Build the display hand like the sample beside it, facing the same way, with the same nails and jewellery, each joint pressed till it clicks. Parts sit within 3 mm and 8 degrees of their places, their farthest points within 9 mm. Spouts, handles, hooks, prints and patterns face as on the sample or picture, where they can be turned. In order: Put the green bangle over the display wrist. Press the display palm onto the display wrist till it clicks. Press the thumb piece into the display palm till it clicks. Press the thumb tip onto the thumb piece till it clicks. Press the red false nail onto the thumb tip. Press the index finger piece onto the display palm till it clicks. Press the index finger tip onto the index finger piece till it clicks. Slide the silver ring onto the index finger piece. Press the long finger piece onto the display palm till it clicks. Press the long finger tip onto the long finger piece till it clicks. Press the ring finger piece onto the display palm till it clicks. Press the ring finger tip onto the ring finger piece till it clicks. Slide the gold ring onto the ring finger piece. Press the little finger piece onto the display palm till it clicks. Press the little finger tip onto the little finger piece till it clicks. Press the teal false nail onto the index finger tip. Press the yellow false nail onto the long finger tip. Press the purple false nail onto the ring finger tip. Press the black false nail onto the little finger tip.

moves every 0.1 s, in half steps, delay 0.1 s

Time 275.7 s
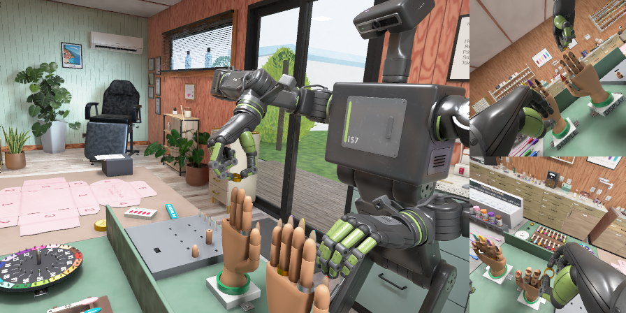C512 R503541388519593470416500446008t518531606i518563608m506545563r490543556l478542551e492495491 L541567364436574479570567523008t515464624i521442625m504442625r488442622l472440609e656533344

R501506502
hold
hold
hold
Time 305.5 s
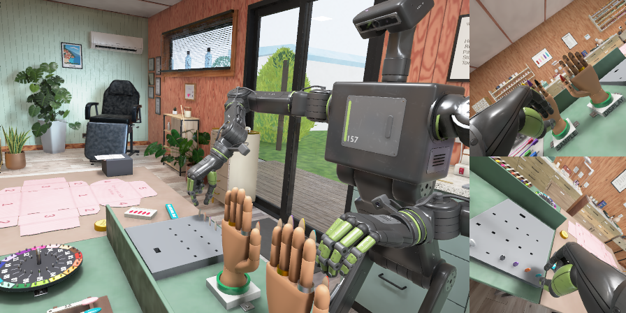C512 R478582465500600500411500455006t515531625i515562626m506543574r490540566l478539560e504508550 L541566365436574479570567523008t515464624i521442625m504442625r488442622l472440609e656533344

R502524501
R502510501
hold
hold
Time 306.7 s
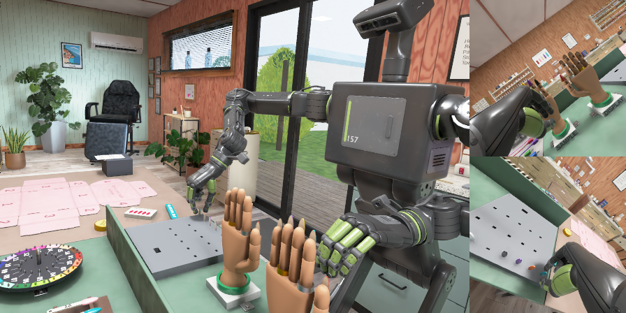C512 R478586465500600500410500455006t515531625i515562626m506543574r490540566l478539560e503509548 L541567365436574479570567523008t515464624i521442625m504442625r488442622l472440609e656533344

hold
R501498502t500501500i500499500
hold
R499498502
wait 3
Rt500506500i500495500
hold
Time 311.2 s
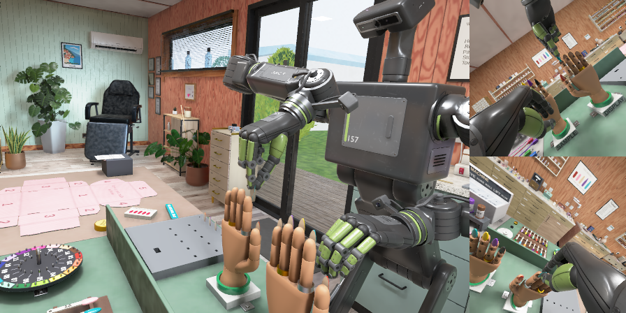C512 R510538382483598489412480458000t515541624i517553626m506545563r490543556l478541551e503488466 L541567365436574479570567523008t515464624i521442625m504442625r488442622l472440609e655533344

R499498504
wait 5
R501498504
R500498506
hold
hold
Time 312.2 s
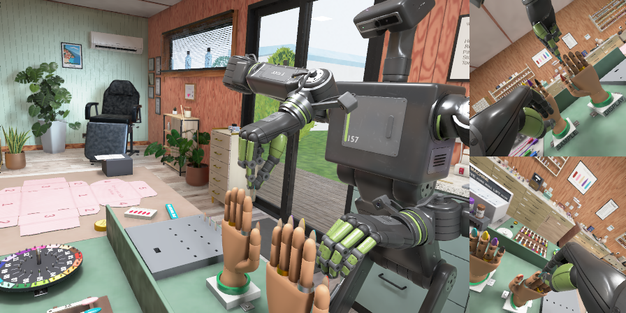C512 R510538382483598489412480458000t515541624i517553626m506545563r490543556l478541551e503488466 L541567365436574479570567523008t515464624i521442625m504442625r488442622l472440609e656533344

hold
R498498499
R496500499498502499500e503496497
R498504499
R498504501
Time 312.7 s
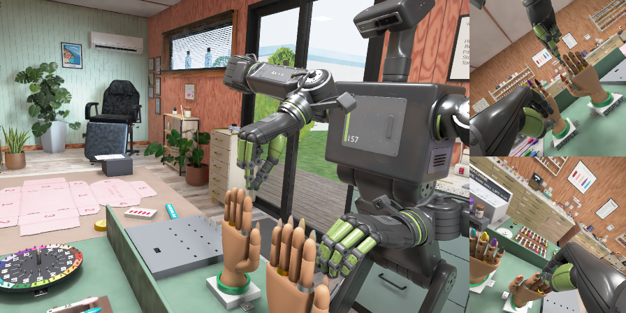C512 R510539381483598488411480458000t515541624i517553626m506545563r490543556l478541551e503488466 L541567365436574479570567523008t515464624i521442625m504442625r488442622l472440609e656533344

R498502501499500502500
R499498504
hold
hold
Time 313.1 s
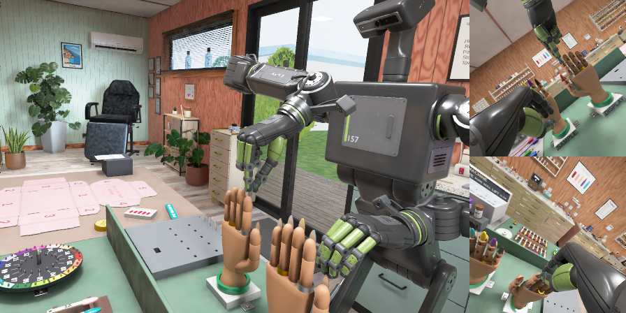C512 R509540381482598488411479459000t515541624i517553626m506545563r490543556l478541551e503488466 L541567365436574479570567523008t515464624i521442625m504442625r488442622l472440609e656533344

Rt503510496i502488495
hold
hold
hold
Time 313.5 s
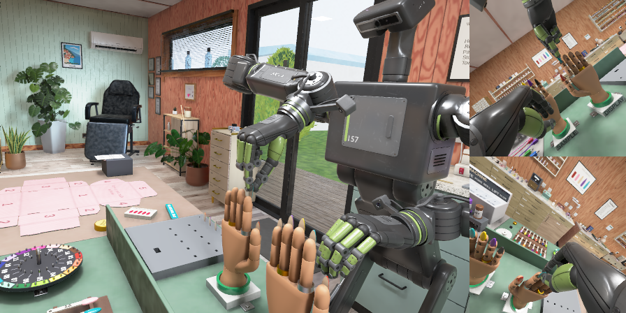C512 R509539381482598488411479459000t516540624i517552625m506545563r490543556l478541551e503488466 L541567365436574479570567523008t515464624i521442625m504442625r488442622l472440609e656533344

R499502502
R499504502
R501506502
R501506502
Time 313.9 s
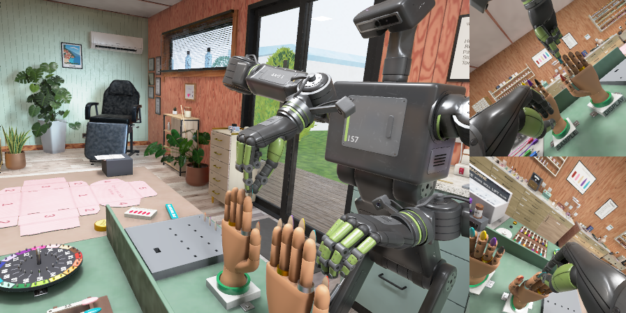C512 R509540381482598488411479459000t516540624i517552625m506545563r490543556l478541551e503488466 L541567365436574479570567523008t515464624i521442625m504442625r488442622l472440609e656533344

R501504502
hold
hold
R499498502499500502500t503517494i503484493m500499501r500500501l500500501
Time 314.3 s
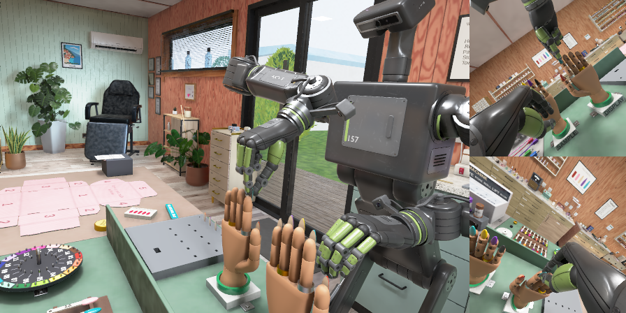C512 R509541381482598488411479459000t516540624i517552625m506545563r490543556l478541551e503489465 L541567365436574479570567523008t515464624i521442625m504442625r488442622l472440609e656533344

R501500502497500503500t503521491i504479490
R501500502497500505500t503521491
R501500504497500505500i502478489m500500499r500500499l501500500
R501498504497500505500
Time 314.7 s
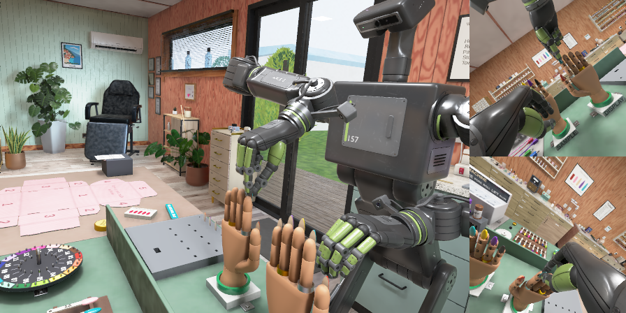C512 R509541381479597487412476459000t515541624i517552625m506544564r490543557l478542551e503489465 L541567365436574479570567523008t515464624i521442625m504442625r488442622l472440609e656533344

R499498504497502505500
R499498502497502505500
R499500502497500505500
R499500502497500505500
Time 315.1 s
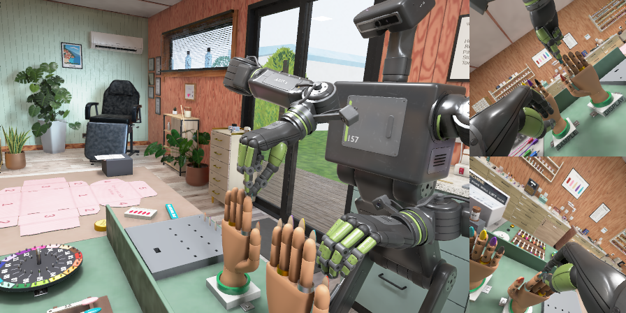C512 R509541381476596485413471460000t515541624i517552625m506545563r490543556l478542551e503489465 L541567365436574479570567523008t515464624i521442625m504442625r488442622l472440609e656533344

R499500502495500505500
R501500502494500507500
R499500504496502507500
R499500502497502505500
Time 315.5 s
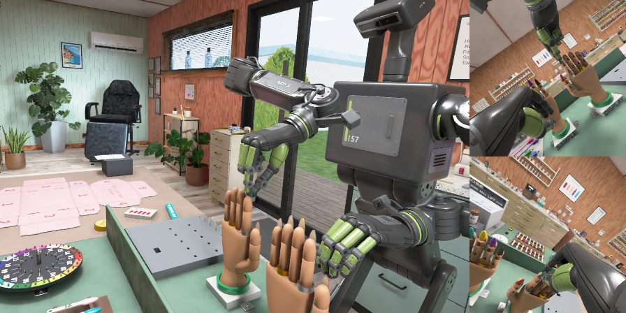C512 R509541381471594481414466461000t515541624i517552625m506545563r490543556l478542551e503489465 L541567365436574479570567523008t515464624i521442625m504442625r488442622l472440609e655533344

R499500502497500505500
R499504502
R499510504497500503500
R499518504
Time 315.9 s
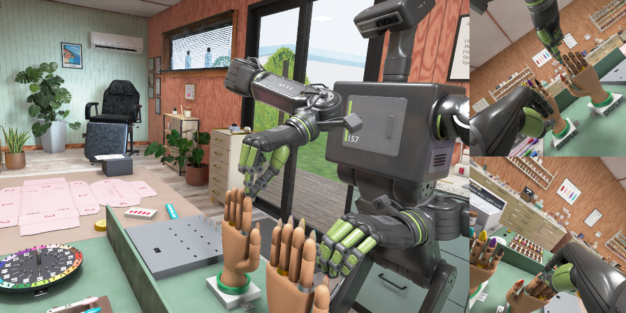C512 R509542381468593480415463462000t515542623i517552625m506545563r490543556l478542551e504490464 L542567365436574479570567523008t515464624i521442625m504442625r488442622l472440609e655533344

R499522504e504506493
Rt506519492
hold
Rt503519492
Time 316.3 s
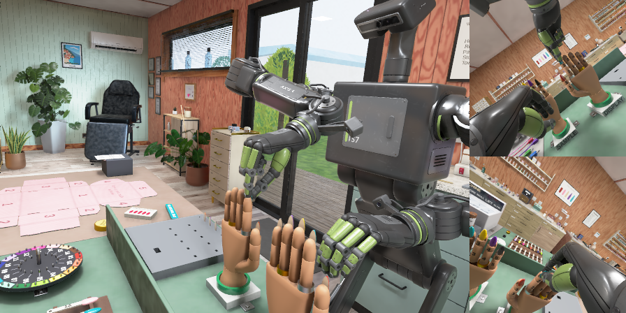C512 R509543381467592478416461463000t515543623i517553626m506545563r490543556l478542551e504490464 L542566365436574479570567523008t515464624i521442625m504442625r488442622l472440609e655533344

hold
R497520503
hold
R497518503t502514494i502482492
R498508501t501505499i501494498
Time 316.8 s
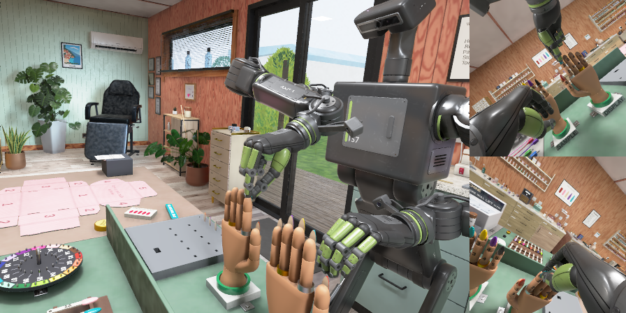C512 R509543381467592478416461463000t515543623i518554626m506545563r490543556l478542551e504490464 L542566365436574479570567523008t515464624i521442625m504442625r488442622l472440609e655533344

R500500500t499499500i497501500
R501498498502500499500t497496500i493503500
Rt499495500i497504499
Rt500491501i498507499m500500502r500498504l500499501
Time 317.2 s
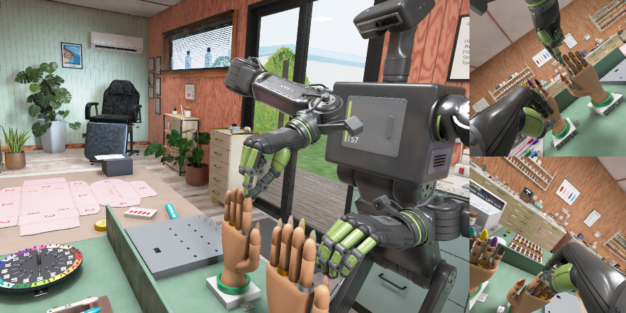C512 R509542381468592479415462463000t514541623i517556626m506545562r490543556l478542551e504490463 L541567364436574479570567523008t515464624i521442625m504442625r488442622l472440609e655533344

Rt501490501m500499507r500499504l500498505
Rt501495501i499503500m500499505r500498507l500499504
Rm500500507l500499503
R501494502i499500500m500500505r500500503l500500502
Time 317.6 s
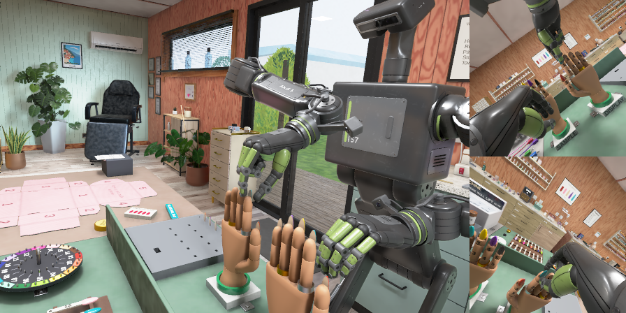C512 R509543381468592480415462463006t515531624i516562625m506543568r490541562l478540555e504490463 L541567365436574479570567523008t515464624i521442625m504442625r488442622l472440609e655533344

R501484502m500500505r500500502
R501474504r500500502l501500502
R500464506500494500500t500499500
R499462510500488500500m500500501r500500502l500500502
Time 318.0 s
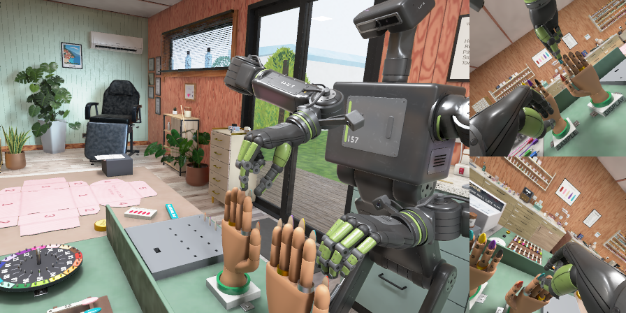C512 R509539381468592480415462462006t515532624i515562625m506543574r490541565l478540558e504488464 L541567365436574479570567523008t515464624i521442625m504442625r488442622l472440609e656533344

R498476516501478498500l500500502
R496496522503466497500e472494559
R495508528503452495500e464502580
R496514532505440495500e459514599
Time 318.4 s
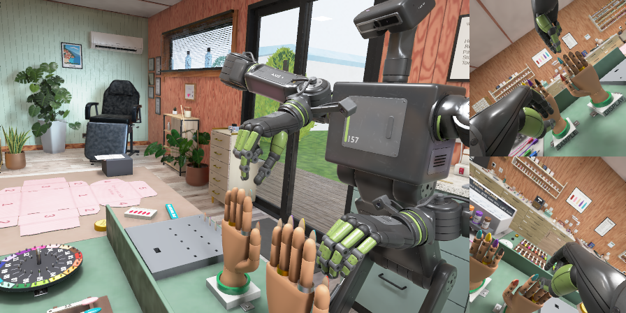C512 R509536384474593475424465445007t515531624i515562625m506543574r490541566l478539560e500486473 L541567365436574479570567523008t515464624i521442625m504442625r488442622l472440609e656533344

R495518534505434497500e464520604
R495518534507432498500e476512597
R495518534509432496500
R496516532507434498500
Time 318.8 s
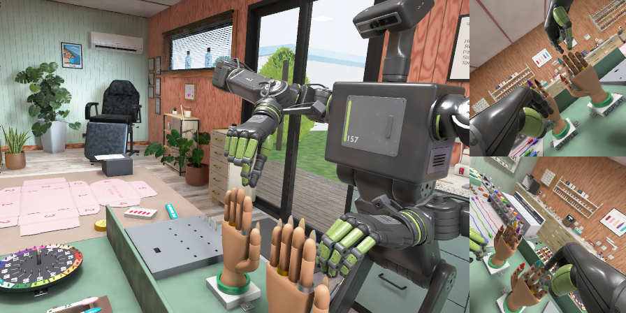C512 R508540390490595472458470414007t515531624i515562625m506543574r490541566l478539560e493488493 L541567365436574479570567523008t515464624i521442625m504442625r488442622l472440609e656533344

R497512526504446499500
R496508522504456499500e509466521
R495508517504462499500e510464509
R494506515504464501500e500500508
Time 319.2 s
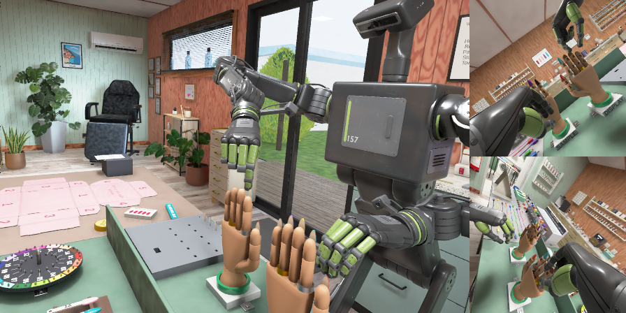C512 R508543395502597475493475403007t515531624i515562625m506543574r490541566l478539560e493485504 L541567365436574479570567523008t515464624i521442625m504442625r488442622l472440609e656533344

R495508517503462503500e487552511
R497510520505460503500e482578514
R496514524505456503500
R495516526507446504500
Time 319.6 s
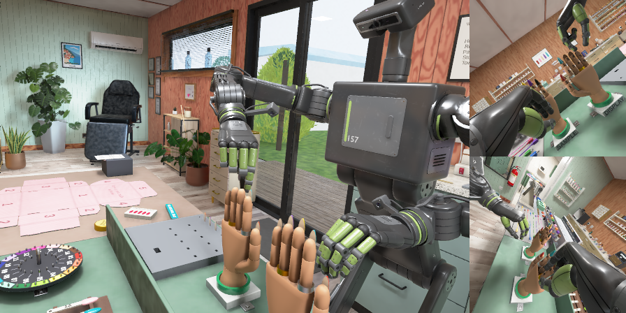C512 R507546399507598480521478405007t515531624i515562625m506543574r490541566l478539560e492492507 L541567365436574479570567523008t515464624i521442625m504442625r488442622l472440609e656533344

R497518528507438504500
R501516529507432506500
R500518531504432507500e501528459
R498518531504432507500e502516453
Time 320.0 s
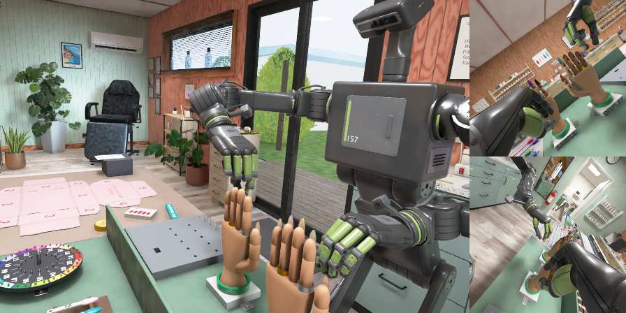C512 R507550406512599490567484427007t515531624i515562625m506543574r490541566l478539560e490506501 L541567365436574479570567523008t515464624i521442625m504442625r488442622l472440609e656533344

R498518531506432510500e504510447
R500518531504432509500e506506448
R500520531504432509500
R500518531504432509500
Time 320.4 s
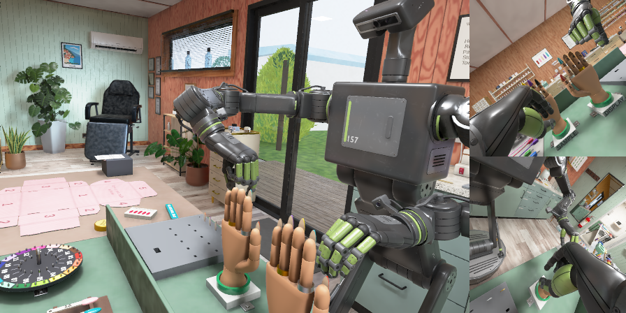C512 R506554412511599497592489463007t515531624i515562625m506543574r490541566l478539560e491507494 L541567365436574479570567523008t515464624i521442625m504442625r488442622l472440609e656533344

R500518531501432511500
R500522533499434510500e508494463
R500530533499436510500e508490471
R499546529500442508500
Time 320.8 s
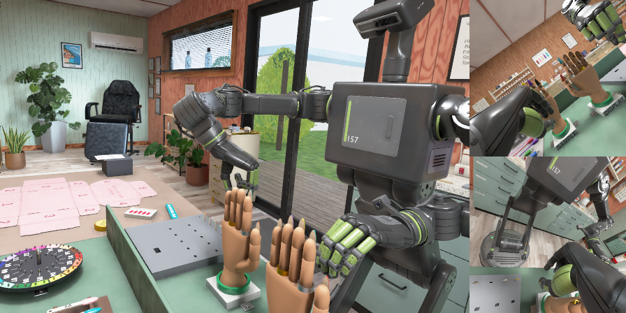C512 R505559419503600500599496517007t515531624i515562625m506543574r490541566l478539560e493507484 L541567365436574479570567523008t515464624i521442625m504442625r488442622l472440609e656533344

R500566525498450506500
R499582518499466504500
R501586513499478504500e507540487
R500576508e507532489
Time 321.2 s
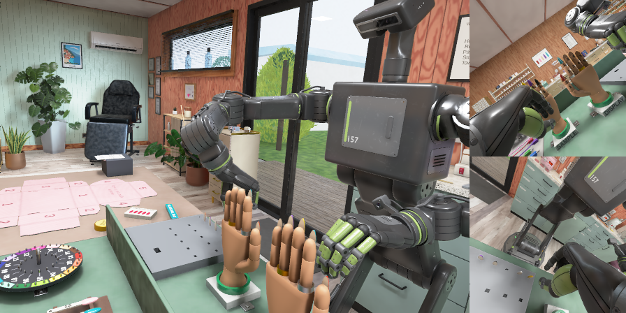C512 R505574422501600500591499542007t515531624i515562625m506543574r490541566l478539560e494512481 L541567365436574479570567523008t515464624i521442625m504442625r488442622l472440609e656533344

R499560504e506526491
R499540502
R501522502
R501508502
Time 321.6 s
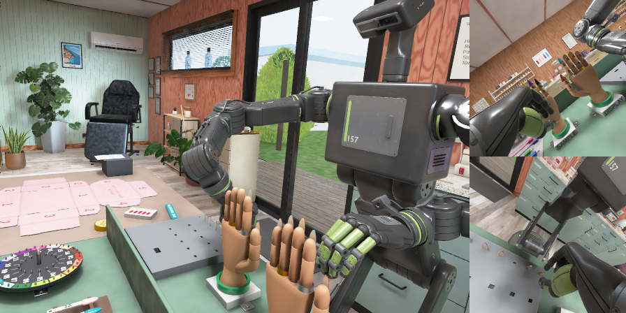C512 R505586422500600500590500544007t515531624i515562625m506543574r490541566l478539560e495518479 L541567365436574479570567523008t515464624i521442625m504442625r488442622l472440609e656533344

hold
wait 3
Rt500505500i501495500
R499498504
Rt500505500i501495500
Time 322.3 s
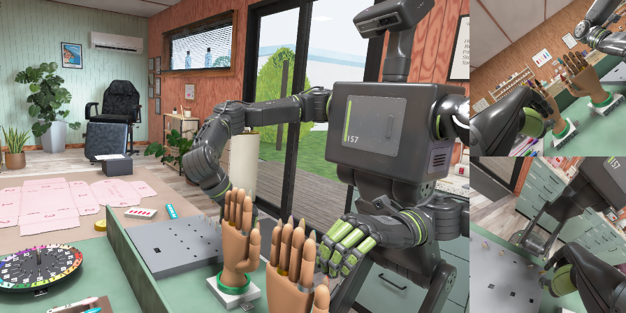C512 R505586422500600500590500544005t515532624i515561625m506543574r490541566l478539560e496519479 L541567365436574479570567523008t515464624i521442625m504442625r488442622l472440609e656533344

R499498502500498500500t500505500i500495500
Rt500505500i500495500
Rt500505500i501495500
R501494504
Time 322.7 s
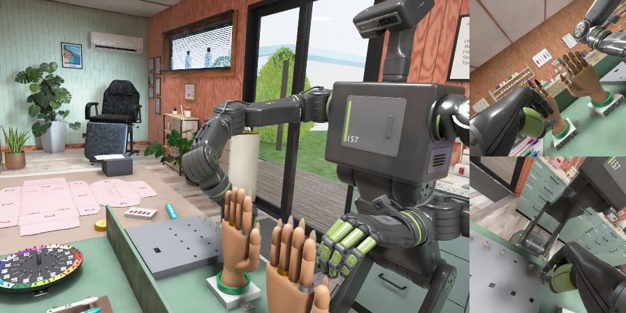C512 R505586422500600500589500545000t515538625i516555626m506543574r490541566l478539560e496519479 L541567365436574479570567523008t515464624i521442625m504442625r488442622l472440609e656533344

R501484504t500504498i501495498m500500499r500500499l500500499
R499468502498502499500t501508496i501491496m500500497r500500497l500500498
R500444500498506499500t501511495i502489495l501500497
R501426496500514500500m500500497r500500497
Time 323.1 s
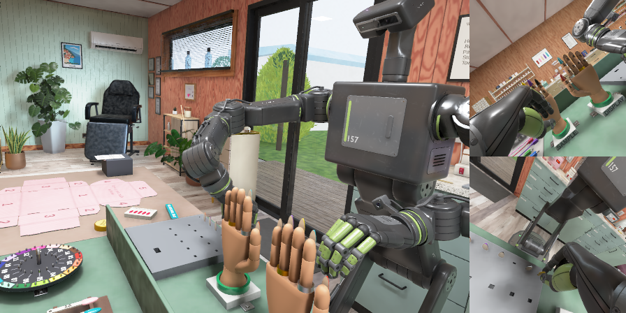C512 R505583423500600500590500544000t515540624i517553625m506543573r490541565l478540559e495518480 L541567365436574479570567523008t515464624i521442625m504442625r488442622l472440609e656533344

R502424492501528498500m500500497r500500497l501501498e492464508
R502432486501542496500t500506498i500493497m500500497r500500497l501500498e493470513
R501448482502554494500t501505499i500494498m500500497r500500497l500500498e493482519
R499460479502562494500t501503500i500496499m500500497r500500497l500500498e492486529
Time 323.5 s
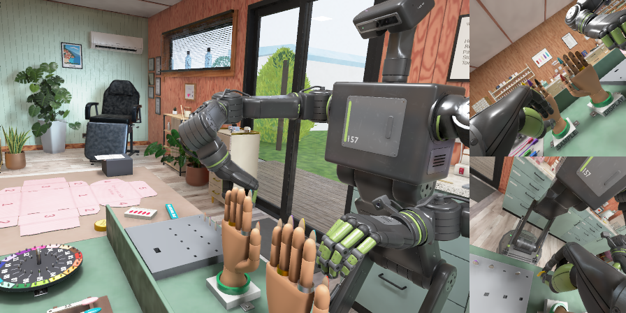C512 R505568420501600500597499526000t515541624i517553625m506543569r490540562l479540556e493511483 L541567365436574479570567523008t515464624i521442625m504442625r488442622l472440609e656533344

R500468477499566496500t501504499m500501498r500501498
R502468478499568496500l500501499
R502466478497568495500i501495498
R502466476497568495500e492484545
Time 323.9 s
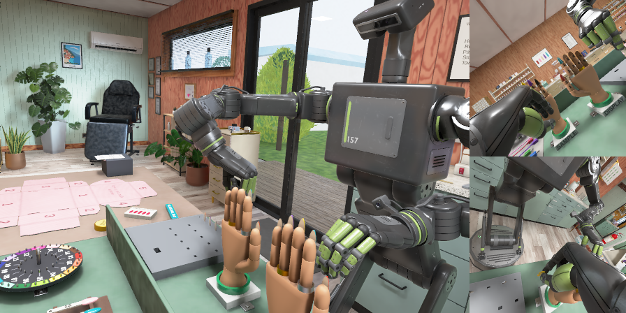C512 R505560414505600500596495473000t516540624i516553626m506544566r490541559l479541553e491508492 L541567365436574479570567523008t515464624i521442625m504442625r488442622l472440609e656533344

R502468476497568495500e495476542
R502468476497568495500e496478545
R502468478495568495500t501505498e498476539
R504466476495568495500t500504499e501462535
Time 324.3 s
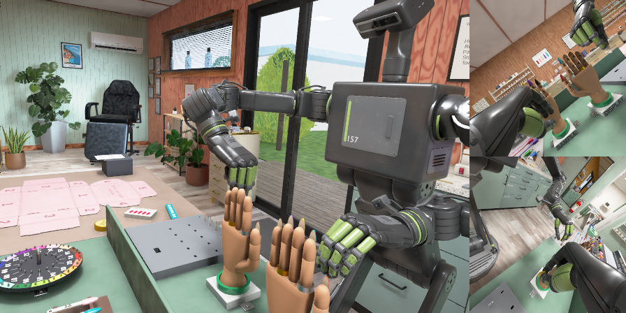C512 R506554409506600496575493434000t516540624i517553625m506544566r490541559l479541553e490504499 L541567365436574479570567523008t515464624i521442625m504442625r488442622l472440609e656533344

R504468476495570495500t501505499
R504466476495568497500
R506468479495562497500t501504499
R506472479495558497500e519416492
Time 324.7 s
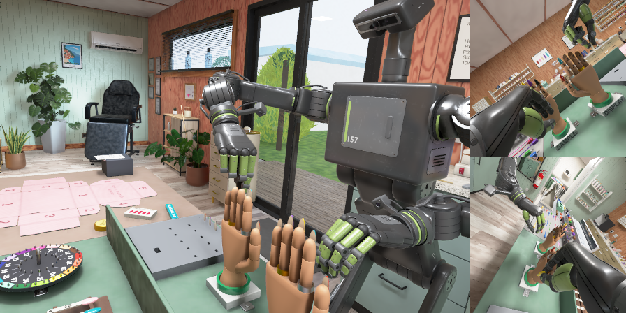C512 R506547403504599490528489405000t516540624i517553625m506544566r490541559l479541553e492491506 L541567365436574479570567523008t515464624i521442625m504442625r488442622l472440609e656533344

R507474481497556497500e526406478
R507474481497554497500e525424476
R507476481496554499500e513468474
R503472480496560499500e507488467
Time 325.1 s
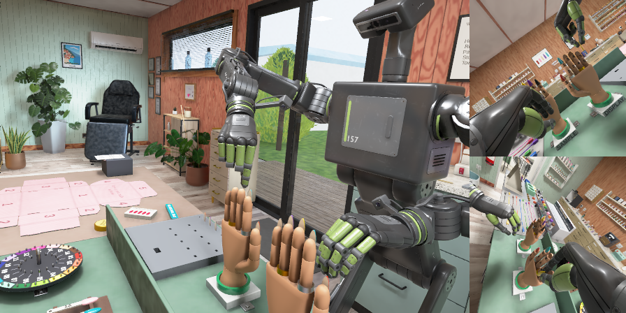C512 R506543399501599487492487401000t516540624i517553625m506544566r490541559l479541553e496478503 L541567365436574479570567523008t515464624i521442625m504442625r488442622l472440609e656533344

R502468476496568501500
R503466474494570500500t501506498i501494498
R505466472494570500500t501507497i501493497m500500499r499501499l500500499
R505468474496568501500t501508497i501492497m500500498r499501498e538466419
